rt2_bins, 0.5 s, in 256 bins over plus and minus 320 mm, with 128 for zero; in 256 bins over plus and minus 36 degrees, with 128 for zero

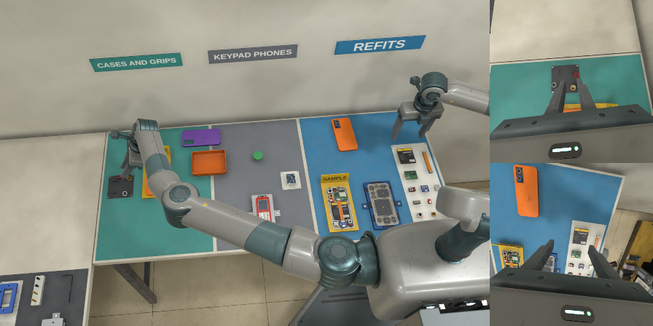R 578 -151 158, 0 -1 -100, -1 -100 1, 88. L 574 870 74, -5 49 -87, 100 8 -1, 28. Base. Camera -218 463 1418, 50 -2 -86, -8 -100 -2

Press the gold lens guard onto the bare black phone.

0 128 127 128 128 128 128 81 128 128 127 128 128 128 199 128 128 128
